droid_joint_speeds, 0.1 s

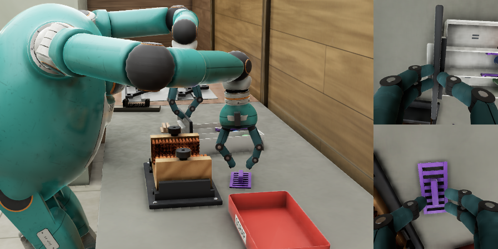R joints 76 77 -62 111 -97 82 -114, 467 -296 51, 6 -2 -100, 97 -25 7, 25, tips 0 -22 146, 12 21 147, -12 20 147. L joints 106 38 -75 113 -87 87 104, 363 -9 108, -1 0 -100, 100 10 -1, 3, tips 0 10 144, 12 -9 146, -12 -9 146. Torso joints 445. Base. Camera 198 -1494 473, 11 96 -26, 99 -12 -1

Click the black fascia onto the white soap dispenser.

[0.00, 0.00, 0.00, 0.00, 0.00, 0.00, 0.00, 0.80, 0.000, 0.000, 0.000, 0.000, 0.000, 0.000, 0.000, 0.000, 0.000, -0.03, -0.03, -0.03, -0.01, -0.05, -0.03, 0.01, 1.00, 0.000, 0.000, 0.000, 0.000, 0.000, 0.000, 0.000, 0.000, 0.000, 0.000, 0.000, 0.000, 0.00]
